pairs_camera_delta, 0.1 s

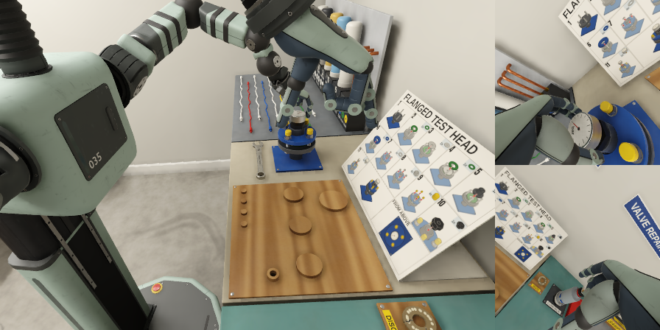R 89 -50 307, 5 81 59, 99 3 -13, 61, tips 13 -11 103, 13 89 104, 5 37 62, -9 34 56. L 164 -162 893, 4 81 59, -95 22 -24, 59, tips 13 -3 105, 20 -75 106, 5 -75 106, -8 -34 55. Base. Camera 573, -6 -80 -59

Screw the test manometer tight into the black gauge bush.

R: position x=+0 y=+0 z=+0 grip=-1 thumb thumb_x=+0 thumb_y=+0 thumb_z=+0 index index_x=+0 index_y=-1 index_z=+1 middle middle_x=+0 middle_y=+0 middle_z=+0 ring ring_x=+0 ring_y=+0 ring_z=+0 | L: position x=+3 y=-1 z=+0 rotation rx=-1.5 ry=-20.2 rz=-15.0 grip=-1 thumb thumb_x=+0 thumb_y=+1 thumb_z=+0 index index_x=+0 index_y=+0 index_z=+0 middle middle_x=+0 middle_y=+0 middle_z=+0 ring ring_x=+0 ring_y=+0 ring_z=-1 | base forward=+0 left=+0 turn_left=+0.0
